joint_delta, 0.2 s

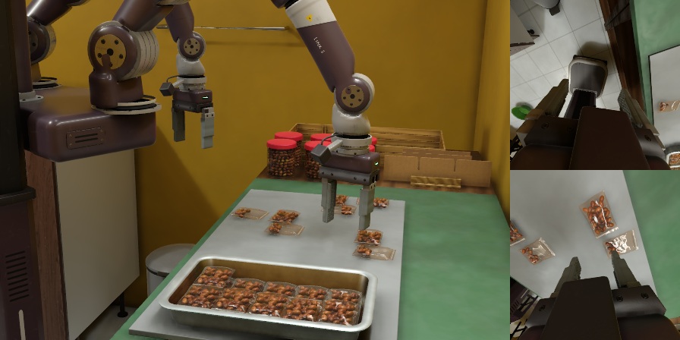R joints 60 36 34 79 -1 32 -72, 272 -554 870, -2 1 -100, 23 -97 -1, 59. L joints -37 41 -3 120 0 22 37, 349 -32 919, 0 0 -100, 0 -100 0, 94. Torso joints 734. Base. Camera -606 -1205 1248, 68 68 -26, 71 -70 1

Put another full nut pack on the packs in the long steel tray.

R453561467433509536414500 L500500500500501500499500
